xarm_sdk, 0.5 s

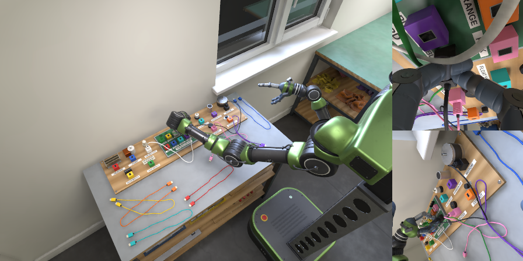R 562 -70 1025, 69 37 -62, -44 -46 -77, 126, tips 0 -75 145, 12 74 146, -12 74 146. L 702 359 863, -11 -38 -92, 89 -44 8, 0, tips 0 2 140, 12 6 140, -12 -21 148. Base. Camera -48 812 1995, 51 -33 -79, -56 -83 -2
right.set_servo_cartesian([561.6, -70.1, 1024.9, -128.8, -9.0, -54.4])
right.set_gripper_position(850)
right.move_thumb(0.0, -75.3, 145.3)
right.move_index(11.5, 73.8, 146.4)
right.move_middle(-11.5, 74.1, 146.4)
left.set_servo_cartesian([702.3, 358.6, 863.2, 174.9, 23.0, 61.5])
left.set_gripper_position(0)
left.move_thumb(0.0, 1.7, 140.0)
left.move_index(11.5, 5.7, 140.0)
left.move_middle(-11.5, -20.6, 148.1)
base.move(0.0, 0.0, 0.0)

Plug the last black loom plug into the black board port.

right.set_servo_cartesian([562.5, -69.6, 1024.4, -128.8, -8.9, -54.4])
right.move_thumb(0.0, -75.1, 145.1)
right.move_index(11.5, 73.8, 146.5)
right.move_middle(-11.5, 73.6, 146.6)
left.set_servo_cartesian([702.2, 357.9, 853.7, 177.5, 24.4, 62.8])
left.move_thumb(0.0, -24.7, 120.8)
left.move_index(11.5, 19.9, 130.7)
left.move_middle(-11.5, 19.4, 128.1)
